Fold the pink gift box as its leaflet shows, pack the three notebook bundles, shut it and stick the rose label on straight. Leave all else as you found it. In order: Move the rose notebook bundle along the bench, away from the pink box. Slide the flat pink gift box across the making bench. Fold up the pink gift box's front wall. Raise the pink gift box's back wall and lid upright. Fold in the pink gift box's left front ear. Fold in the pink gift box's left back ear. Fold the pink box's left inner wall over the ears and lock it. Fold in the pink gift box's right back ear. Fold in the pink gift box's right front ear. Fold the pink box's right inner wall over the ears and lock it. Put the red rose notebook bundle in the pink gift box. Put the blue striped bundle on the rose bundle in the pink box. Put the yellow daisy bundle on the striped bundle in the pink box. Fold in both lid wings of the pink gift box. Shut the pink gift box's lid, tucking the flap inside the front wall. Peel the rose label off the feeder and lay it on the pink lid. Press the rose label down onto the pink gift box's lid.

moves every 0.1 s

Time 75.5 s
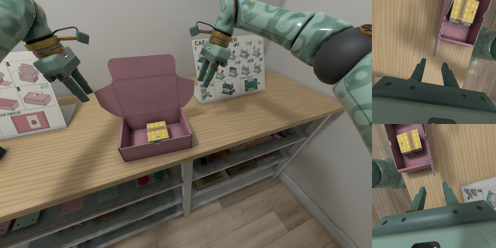C543 R518559371470595492474500597042e573519315 L423559347519598505525500403040e408533277 E484542

R482501496 L515501504500499500500
R467502494 L528502508
R471503494500499500500 L525503507
R486502497500499500460 L513501503500500500460
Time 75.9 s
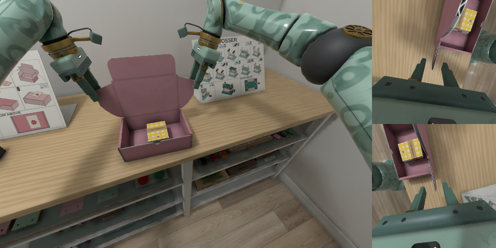C543 R509560369470595492474500597042e567520316 L431560349519598505526500403040e413533279 E484542

R495500498500500500460 L505500500
R499499498500500500473
R500499499
R500499498500503500500 L501499499500496500500
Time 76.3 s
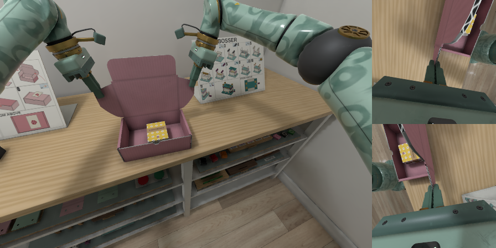C543 R507561369470595491474501596002e566520316 L432560349519598505526500403002e414533280 E484542

R500499492500518500500 L503499494500481500500
R501499485500535500500 L507499488500465500500
R499499480500543500500 L511499484500457500500e473506486
R496499480500545500500 L513499485500455500500
